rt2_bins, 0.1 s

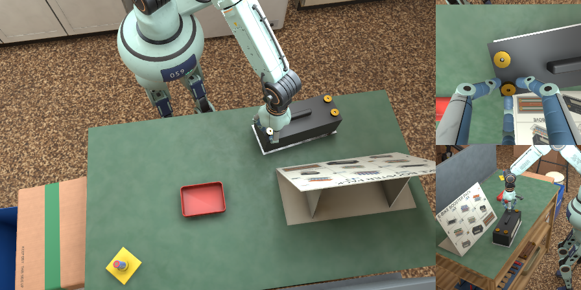R 521 115 122, 0 0 -100, 80 59 0, 31, tips 0 -23 147, 21 12 147, -20 12 147. Base. Camera 850 -241 1097, -35 18 -92, 51 86 -3

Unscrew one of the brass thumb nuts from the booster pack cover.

0 128 128 128 128 128 82 201 128 130 128 126 127 128 129 127 128 128 128 128
